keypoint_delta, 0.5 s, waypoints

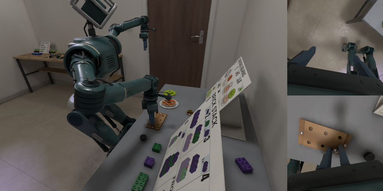R 15 461 619, 0 100 0, 11 0 -99, 21. L 4 215 1311, 0 100 0, -7 0 -100, 110. Base. Camera 490, -3 46 89, 100 6 0

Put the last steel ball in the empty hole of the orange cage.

R500504500502501479498501521 L500500500 B500500500
